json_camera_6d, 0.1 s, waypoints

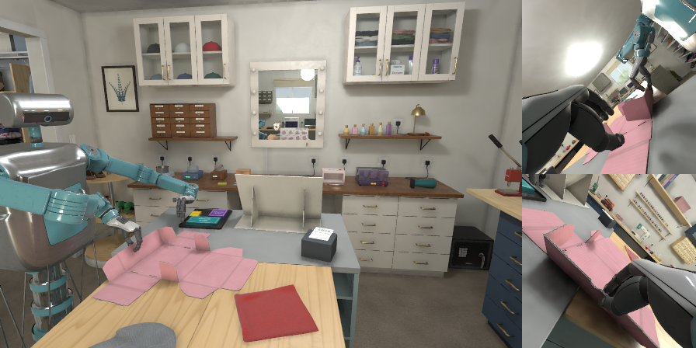R -490 287 1147, 16 97 19, 96 -11 -27, 0, tips 16 40 123, 21 53 125, 6 53 125. L -373 202 1380, 4 85 -53, -4 53 85, 40, tips 15 -20 124, 21 -74 125, 4 -74 125. Base. Camera 585, -1 -97 -22
{"right": {"position": [-0.490, 0.287, 1.147], "rotation": [0.237, -0.222, 0.946, 0.958, -0.109, -0.266], "gripper": 0.000, "thumb": [0.016, 0.040, 0.123], "index": [0.021, 0.053, 0.125], "middle": [0.006, 0.053, 0.125]}, "left": {"position": [-0.373, 0.202, 1.380], "rotation": [-0.998, 0.018, -0.055, -0.037, 0.528, 0.848], "gripper": 0.040, "thumb": [0.015, -0.020, 0.124], "index": [0.021, -0.074, 0.125], "middle": [0.004, -0.074, 0.125]}, "base": [0.000, 0.000, 0.000]}

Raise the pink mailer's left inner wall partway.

{"right": {"position": [-0.489, 0.283, 1.121], "rotation": [0.152, -0.229, 0.961, 0.979, -0.101, -0.179], "gripper": 0.000, "thumb": [0.020, 0.070, 0.108], "index": [0.019, 0.031, 0.114], "middle": [0.005, 0.042, 0.119]}, "left": {"position": [-0.373, 0.201, 1.379], "rotation": [-0.998, 0.021, -0.056, -0.037, 0.516, 0.856], "gripper": 0.040, "thumb": [0.015, -0.019, 0.124], "index": [0.021, -0.074, 0.125], "middle": [0.004, -0.074, 0.125]}, "base": [0.000, -0.001, 0.000]}
